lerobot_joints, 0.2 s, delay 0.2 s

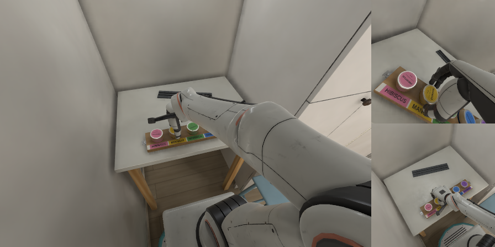R joints -8 -19 140 -20 27 12, 485 64 57, -1 0 -100, 100 -1 -1, 61, tips 21 25 177, 34 108 178, 9 107 178, -14 59 81, -31 58 74. Torso joints 417. Camera 17 137 622, 65 -17 -74, -25 -97 0
{"j1.pos": -8.3, "j2.pos": -18.8, "j3.pos": 139.5, "j4.pos": -19.9, "j5.pos": 27.2, "j6.pos": 12.1, "grip.pos": 45, "thumb_x.pos": 20.6, "thumb_y.pos": 24.8, "thumb_z.pos": 176.7, "index_x.pos": 33.9, "index_y.pos": 107.6, "index_z.pos": 178.1, "middle_x.pos": 8.9, "middle_y.pos": 107.1, "middle_z.pos": 177.7, "ring_x.pos": -14.1, "ring_y.pos": 58.9, "ring_z.pos": 80.9, "little_x.pos": -31.2, "little_y.pos": 58.2, "little_z.pos": 73.8, "t1.pos": 416.8}

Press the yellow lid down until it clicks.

{"j1.pos": -8.2, "j2.pos": -20.4, "j3.pos": 137.8, "j4.pos": -19.3, "j5.pos": 30.9, "j6.pos": 9.3, "grip.pos": 23, "thumb_x.pos": 21.3, "thumb_y.pos": 40.7, "thumb_z.pos": 176.8, "index_x.pos": 33.9, "index_y.pos": 92.0, "index_z.pos": 178.1, "middle_x.pos": 8.9, "middle_y.pos": 91.4, "middle_z.pos": 177.8, "ring_x.pos": -14.1, "ring_y.pos": 57.2, "ring_z.pos": 93.9, "little_x.pos": -30.2, "little_y.pos": 55.1, "little_z.pos": 84.4, "t1.pos": 416.9}
